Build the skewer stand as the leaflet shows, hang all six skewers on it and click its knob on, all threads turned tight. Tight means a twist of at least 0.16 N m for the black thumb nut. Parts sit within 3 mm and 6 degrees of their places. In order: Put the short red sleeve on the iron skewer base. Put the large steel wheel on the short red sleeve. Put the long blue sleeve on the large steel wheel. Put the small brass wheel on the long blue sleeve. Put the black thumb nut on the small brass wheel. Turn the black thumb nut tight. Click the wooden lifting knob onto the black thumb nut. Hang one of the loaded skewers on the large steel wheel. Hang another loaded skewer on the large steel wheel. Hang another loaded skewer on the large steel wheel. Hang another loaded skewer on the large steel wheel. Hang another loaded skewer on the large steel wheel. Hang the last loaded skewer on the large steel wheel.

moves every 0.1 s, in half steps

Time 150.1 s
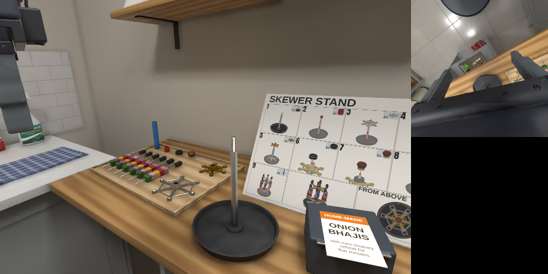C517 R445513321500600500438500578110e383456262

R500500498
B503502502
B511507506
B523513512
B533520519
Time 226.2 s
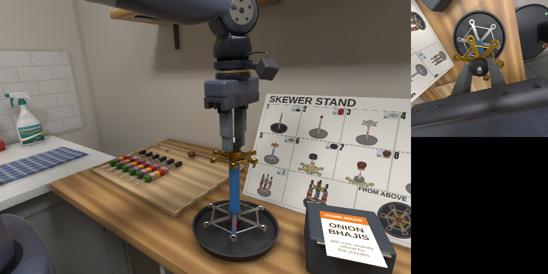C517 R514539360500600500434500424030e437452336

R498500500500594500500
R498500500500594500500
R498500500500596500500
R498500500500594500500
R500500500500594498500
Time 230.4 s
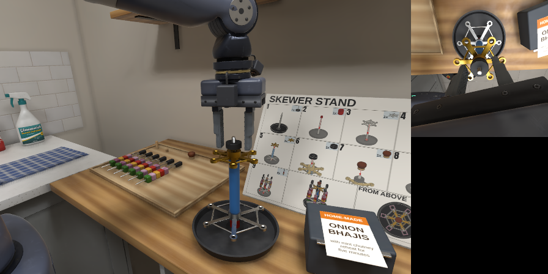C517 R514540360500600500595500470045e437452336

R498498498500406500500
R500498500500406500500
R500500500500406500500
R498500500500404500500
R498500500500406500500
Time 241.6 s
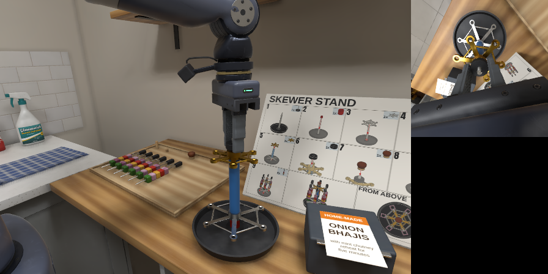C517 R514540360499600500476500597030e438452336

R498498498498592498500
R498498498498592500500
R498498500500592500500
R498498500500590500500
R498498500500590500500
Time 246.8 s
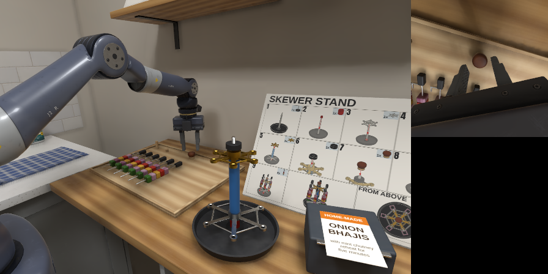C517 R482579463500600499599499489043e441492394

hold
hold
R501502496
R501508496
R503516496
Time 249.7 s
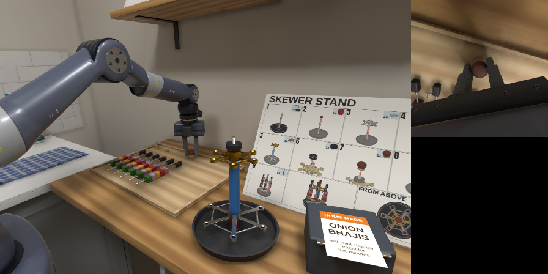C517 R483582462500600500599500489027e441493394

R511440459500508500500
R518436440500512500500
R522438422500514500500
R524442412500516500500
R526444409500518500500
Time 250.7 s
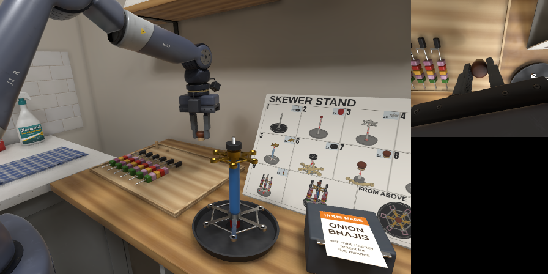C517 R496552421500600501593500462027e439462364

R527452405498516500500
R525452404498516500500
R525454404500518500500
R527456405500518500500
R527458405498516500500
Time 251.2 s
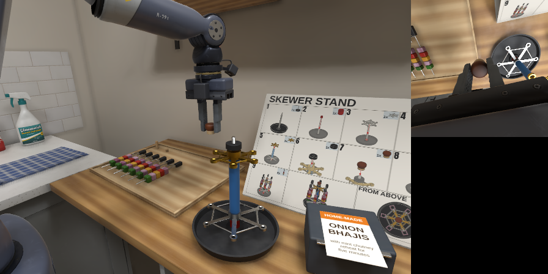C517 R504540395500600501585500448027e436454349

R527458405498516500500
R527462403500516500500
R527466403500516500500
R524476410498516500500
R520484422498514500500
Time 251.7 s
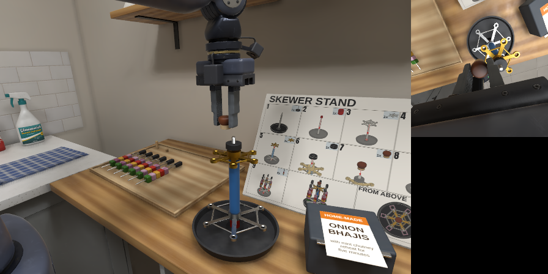C517 R511530369500600500576500435027e434451338

R516494442500510500500
R511500463500506500500
R504502482
hold
hold
hold
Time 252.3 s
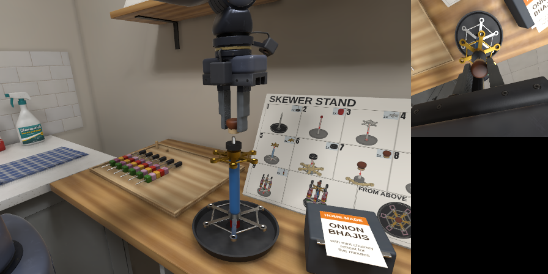C517 R514530360500600500573500431027e435450335

hold
R498500502
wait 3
R500502500
R500506500
R498512498
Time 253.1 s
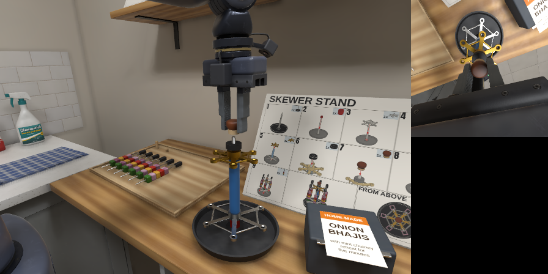C517 R514531361500600500573500431027e435451336

R498516498
R500516500
R500516500
R498514500
R500516500
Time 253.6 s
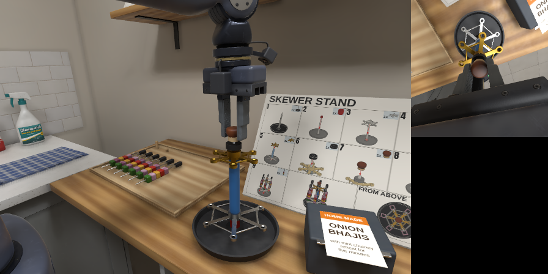C517 R514534360501600500573500431027e436451336

R500518500
R500520500
hold
R500518500
R500514500
R500508500
R500504500
R500500500
R500496500
hold
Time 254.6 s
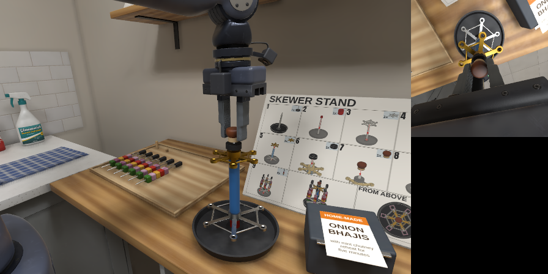C517 R514534360500600500573500431027e436451336

R500494500
hold
hold
hold
hold
R498498500
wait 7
R498498500500500500514
hold
hold
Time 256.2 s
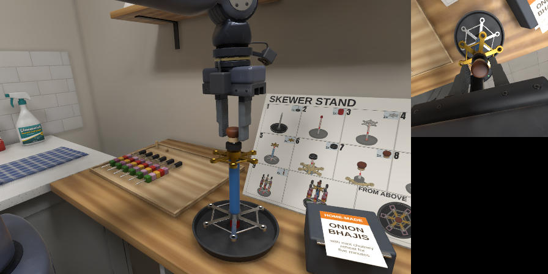C517 R514534360500600500573500431041e436451336

hold
R500498498
R500488500
R498478502500498500500
R495468509502488498500
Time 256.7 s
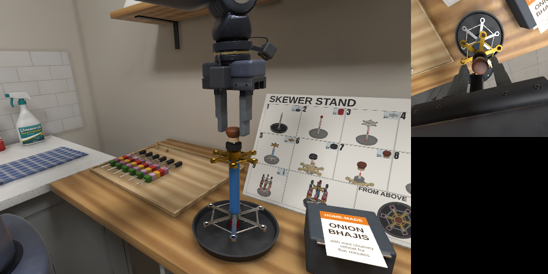C517 R514531361500600500574500433041e435451336

R491464521502474498500
R483474538504460497500
R477488553506448497500
R470506563508438497500
R467522568508432497500
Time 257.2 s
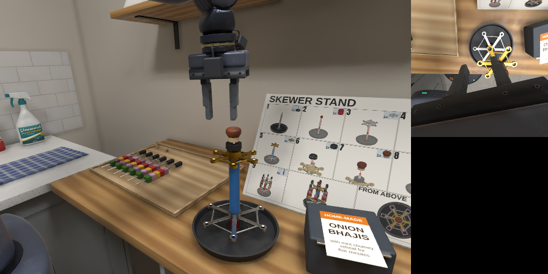C517 R508528374502600506596500473041e431449337

R467530570510432499500
R467534570510432501500
R467536566510432501500
R465538568510430501500
R467538566510432503500
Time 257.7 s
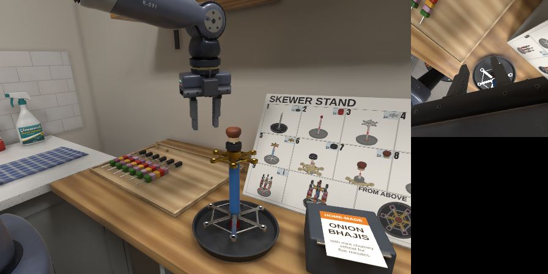C517 R498538393494599514593500537041e432451343

R465540564509432505490
R466540562509432505500
R466540562507432505500
R466542562507432507500
R468542560505432509500
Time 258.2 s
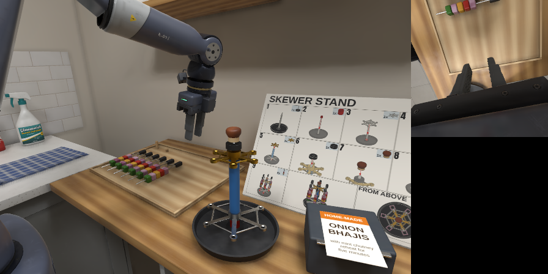C517 R489550411480597512551500586031e438457354

R468542558505432509500
R466544558505430509500
R468544556503432510500
R468544556501432510500
R471544555499432508500
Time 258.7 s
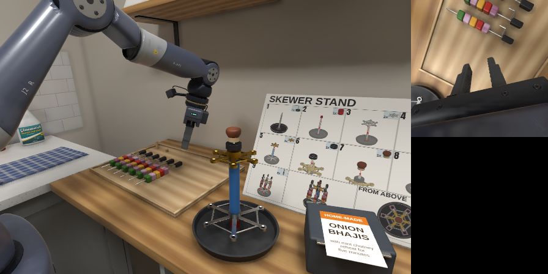C517 R481561425468595498495500600031e445470371

R471546553499432508500
R471546553497432510500
R473546549497434510500
R476544543497440508500
R479538536495450505500
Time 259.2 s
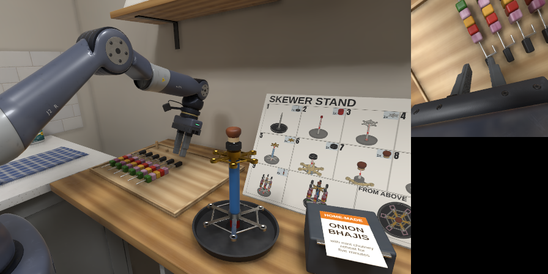C517 R473575440470591473433500574031e445490389

R487528524496464503500
R492516513498478502500
R497506504500490500500
hold
R500498498502500500500
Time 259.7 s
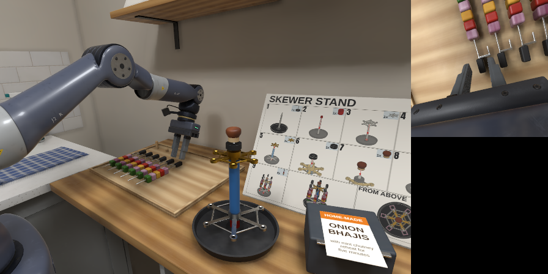C517 R472578443474591467423501564031e444497395

hold
R500500498500500500497
R498504498
R499510496500500500496
R499516496
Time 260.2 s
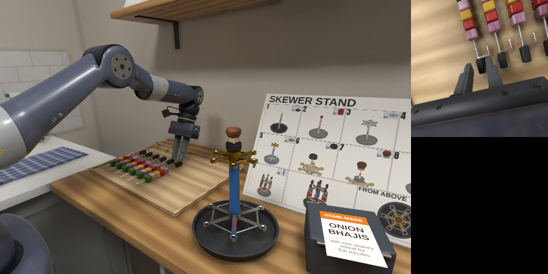C517 R471580443473591467423500564024e444497395

R501522496
R501522496
R500520498
R498516498
R498508498
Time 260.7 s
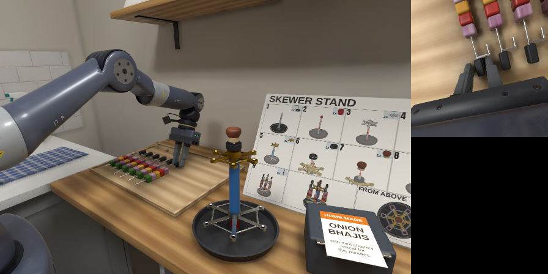C517 R471585443473591467423500564024e445500395

R500502498
R500500498500500500482
hold
hold
hold
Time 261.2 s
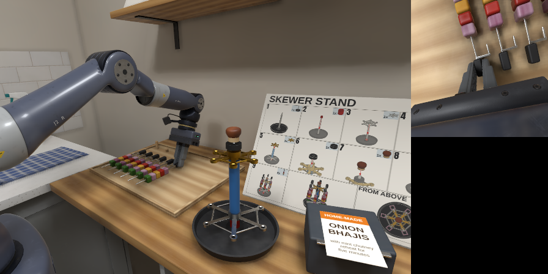C517 R471586443473591467423500564013e445501396

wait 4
R501498496
R501496496
hold
hold
hold
R499492496
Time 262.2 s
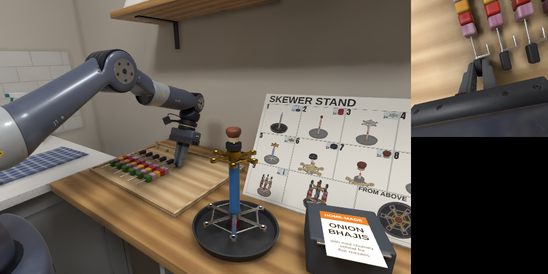C517 R471586443473591467423500564013e445500395

R501482496502500500500
R504466488504496497500
R511454479509492493500
R519442464518486488500
R529434447524480485500
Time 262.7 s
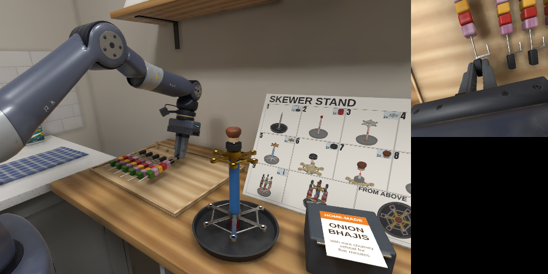C517 R475574437482595475418499557013e442486389

R537430434531476482500
R543432431533474480500
R550436430535472482500
R553438432536472485500
R557438435536474487500
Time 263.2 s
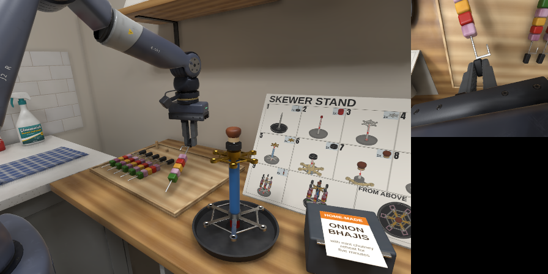C517 R488557420501600507406498534013e436460364

R559440437536474489500
R560442439536472491500
R564444440538472491500
R568444442537474493500
R570446443539474495500
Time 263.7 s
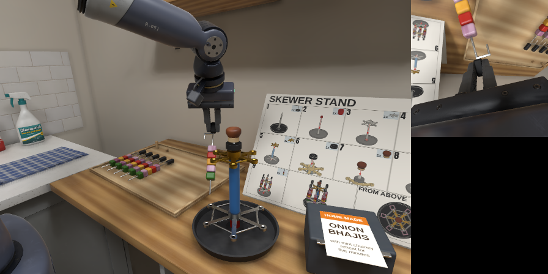C517 R505542405503592538401498512013e435452345

R570450445539474497500
R572452443540472499500
R570456441540472501500
R569462436540472503500
R558474429540472505500
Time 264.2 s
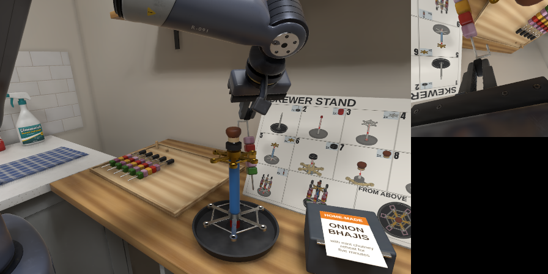C517 R526529387487569571401499483013e452460334

R547488421539472507500
R524502422537476509500
R505514428533478508500
R493514447523484507500
R490512466513490506500
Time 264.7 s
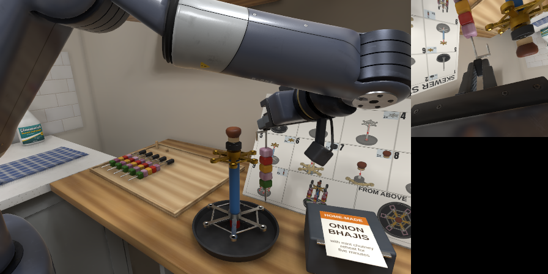C517 R531531369468544584407500464013e469475322

R490506485506494503500
R494502497502498500500
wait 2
R498498500
hold
R498498502
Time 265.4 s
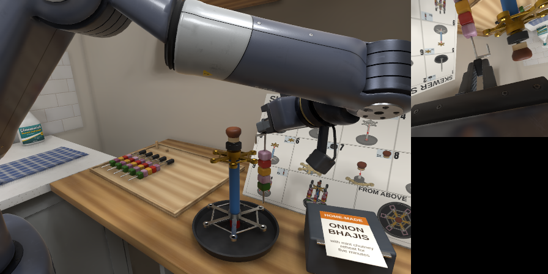C517 R530532368466543584407500463013e470477321

hold
R496498501
hold
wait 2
R496500499
R494504499502498500500
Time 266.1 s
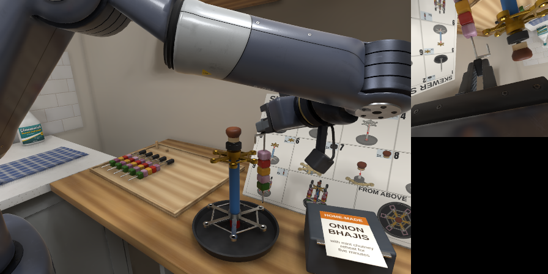C517 R530532368466543584407500463013e470477321

R492508499
R492512499
R494516499500500498500
R496518499
R498520500
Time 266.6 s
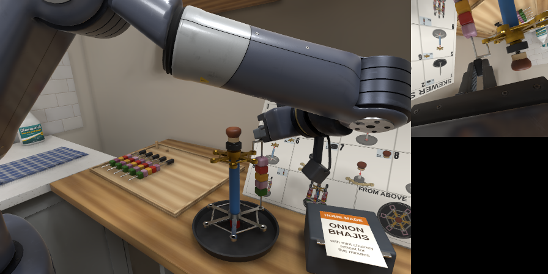C517 R529536368466542584407501462013e470477321

R498520500
R498516500
R498510500
hold
hold
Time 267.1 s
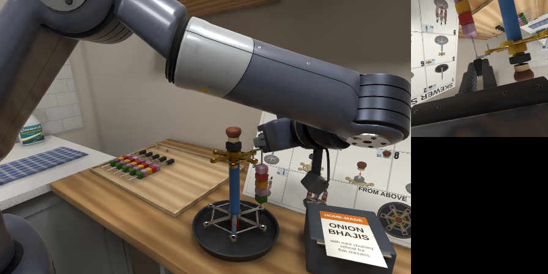C517 R529540368466542584407501462013e471479321

hold
R498498500502498500510
R498498500502498500507
R498500500500500500500
hold
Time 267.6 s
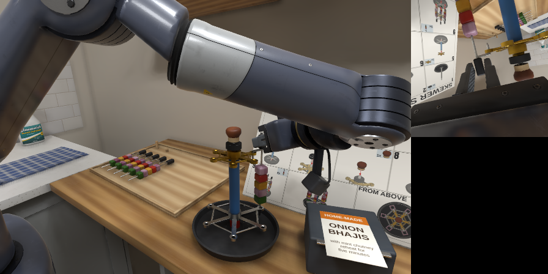C517 R529540368465541584408501461020e472479321

R498494500500500500510
R498484500
R496472503498502500512
R491458509494504497500
R482454526488508496500
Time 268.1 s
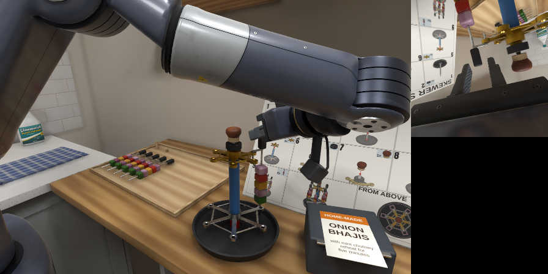C517 R528534369467543584407501463032e469476322

R472460545481514493500
R460476561473520492500
R448496572467522492500
R441512577463524493500
R441518577463526493500
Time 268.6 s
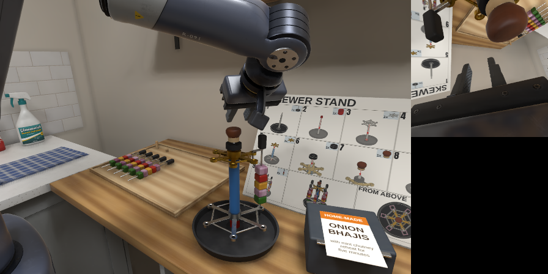C517 R517530386485566574402499480032e448457331

R442522575462526495500
R442526575462524497500
R442528575462524499500
R442530573462526501500
R442532573462526501500
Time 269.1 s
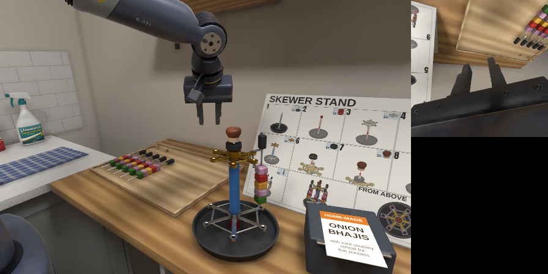C517 R501538407501588547400498505032e432450342

R442534571463524503500
R444534571465526505500
R444536571465526507500
R442540571464526509500
R445544569466528512500
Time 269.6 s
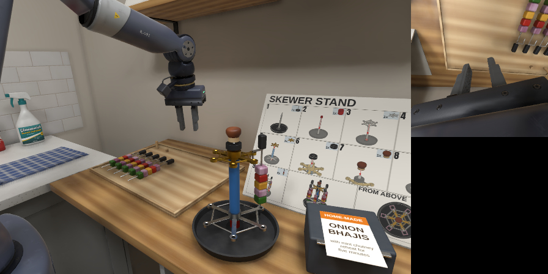C517 R485548427503599513404499528032e431456360

R443548567466528514500
R443552565466526514500
R446558561468526516500
R448566556467526518500
R456570545469524518500
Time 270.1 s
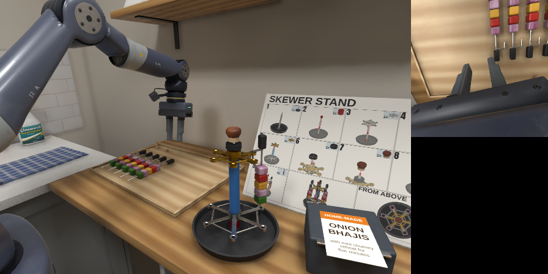C517 R471562443491598484413500550032e435477386

R463570534473522519500
R473560521480518516500
R485542510489512511500
R492522503493508505500
R498508498
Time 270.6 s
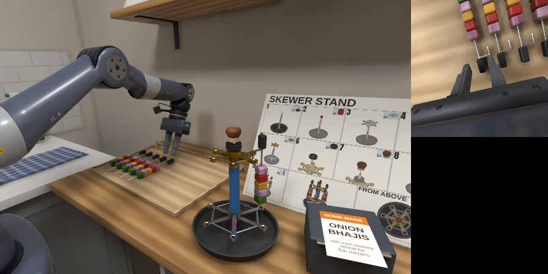C517 R463578450474591467423501564032e439498398

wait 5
R501498496
hold
hold
hold
R500502498500500502497
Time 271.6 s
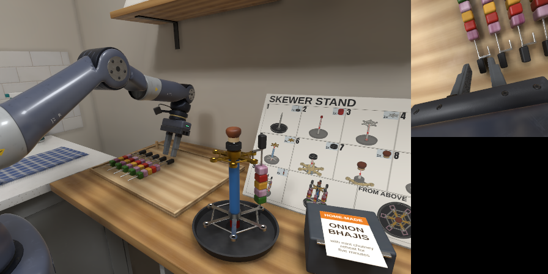C517 R463578450474591467423501564032e440499398

R501510496500500502492
R501518496
R500522498
R498524498
R498520498
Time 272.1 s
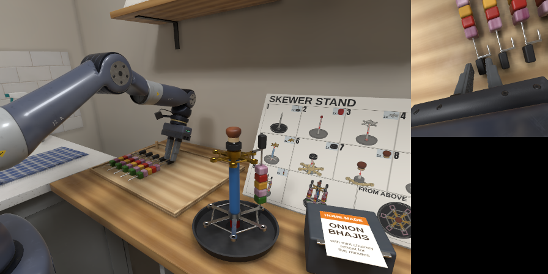C517 R463583450473590467423500564024e440501399

R500516498
R500510498
hold
hold
R500498498502500500483
